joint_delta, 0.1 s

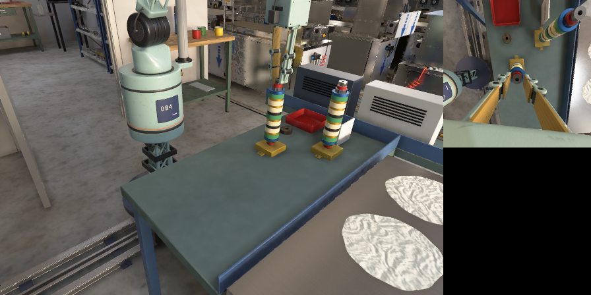R joints -13 23 116 0 41 116, 651 145 307, 0 0 -100, 98 -21 0, 39. Torso joints 162. Camera 1252 -669 609, -63 58 -52, 67 74 2

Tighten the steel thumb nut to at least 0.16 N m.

R500499500501500282500
